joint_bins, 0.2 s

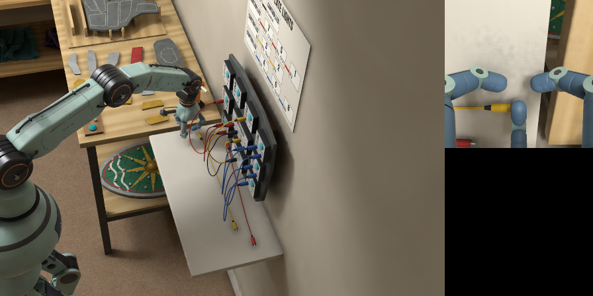R joints -25 67 51 -3 57 -32, 597 292 820, 0 0 -100, 52 85 0, 29, tips 0 -23 132, 19 11 132, -19 11 132. Torso joints 304. Base. Camera 168 -1186 2425, 24 63 -74, 95 -31 5

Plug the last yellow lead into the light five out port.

131 133 117 129 134 123 51 128 128 128 128 128 128 128 128 128 128 128 128 128
